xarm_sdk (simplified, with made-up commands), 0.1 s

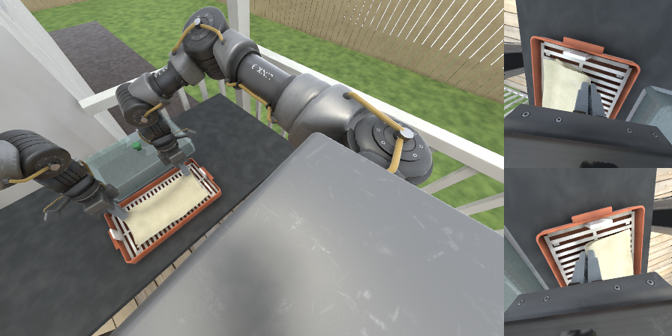R 505 -123 67, -26 2 -96, -96 6 26, 3. L 523 115 66, -26 2 -96, 96 -7 -26, 3. Base. Camera 98 -51 614, 36 -39 -84, -73 -68 0
right.set_servo_cartesian([505.5, -123.2, 66.7, 164.7, 0.0, -93.8])
right.set_gripper_position(21)
left.set_servo_cartesian([522.9, 114.7, 65.8, -164.7, 0.2, 85.9])
left.set_gripper_position(21)
base.move(0.0, 0.0, 0.0)

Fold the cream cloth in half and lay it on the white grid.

right.set_servo_cartesian([521.6, -124.5, 50.9, 163.6, 0.1, -94.3])
right.set_gripper_position(40)
left.set_servo_cartesian([539.5, 114.2, 50.2, -163.7, 0.2, 86.0])
left.set_gripper_position(32)
